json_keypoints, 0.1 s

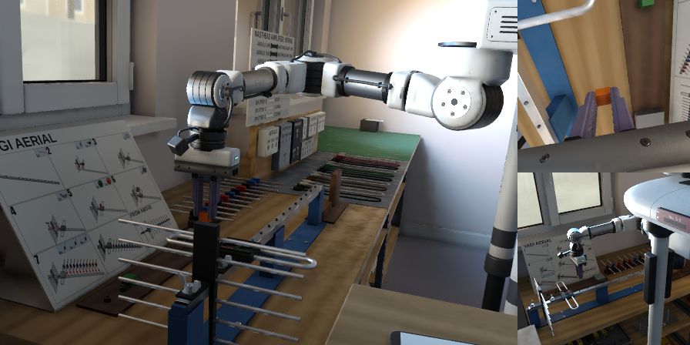R 675 227 133, 0 0 -100, 100 3 0, 19. Base. Camera 282 1065 410, 32 -92 -21, -94 -34 6
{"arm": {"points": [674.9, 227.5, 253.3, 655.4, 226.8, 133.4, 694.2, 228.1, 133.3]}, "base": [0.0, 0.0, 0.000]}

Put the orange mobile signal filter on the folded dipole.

{"arm": {"points": [638.8, 270.3, 274.8, 628.6, 270.1, 154.8, 648.7, 270.6, 154.8]}}
